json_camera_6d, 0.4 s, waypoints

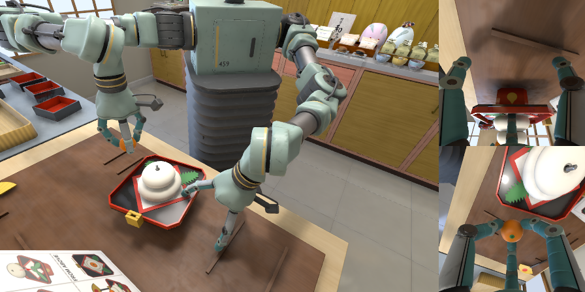R -235 -9 555, -6 77 63, -53 51 -68, 35, tips 0 -25 146, 22 13 146, -23 13 147. L -11 156 526, -40 62 67, 14 77 -63, 142, tips 0 82 147, 71 -41 147, -71 -41 146. Base. Camera 515, 5 -77 -63
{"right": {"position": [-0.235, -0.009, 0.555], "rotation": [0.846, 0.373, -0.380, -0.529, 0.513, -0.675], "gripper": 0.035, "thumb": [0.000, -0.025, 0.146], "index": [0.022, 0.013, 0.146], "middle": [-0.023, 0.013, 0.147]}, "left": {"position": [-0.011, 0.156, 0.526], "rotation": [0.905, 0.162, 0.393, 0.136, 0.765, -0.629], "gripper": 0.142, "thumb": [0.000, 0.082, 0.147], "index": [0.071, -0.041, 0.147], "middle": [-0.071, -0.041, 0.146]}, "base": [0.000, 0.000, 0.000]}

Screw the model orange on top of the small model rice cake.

{"right": {"position": [-0.156, 0.009, 0.487], "rotation": [0.986, 0.139, -0.088, -0.155, 0.613, -0.774], "gripper": 0.020, "thumb": [0.000, -0.015, 0.143], "index": [0.011, 0.006, 0.141], "middle": [-0.011, 0.004, 0.141]}, "left": {"position": [-0.011, 0.157, 0.527], "rotation": [0.908, 0.158, 0.389, 0.138, 0.763, -0.632], "gripper": 0.142, "thumb": [0.000, 0.082, 0.147], "index": [0.071, -0.041, 0.147], "middle": [-0.066, -0.038, 0.148]}, "base": [0.000, 0.000, 0.000]}
